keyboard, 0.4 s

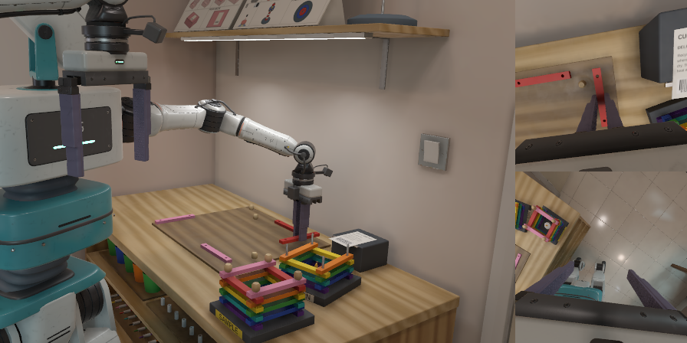R -224 166 765, 0 100 0, -49 0 -87, 128. L 146 531 1440, 0 100 0, 55 0 -83, 17. Base. Camera 572, 1 23 97, 100 -3 0

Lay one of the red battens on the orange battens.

L> d6 r54 s22 e14 x17
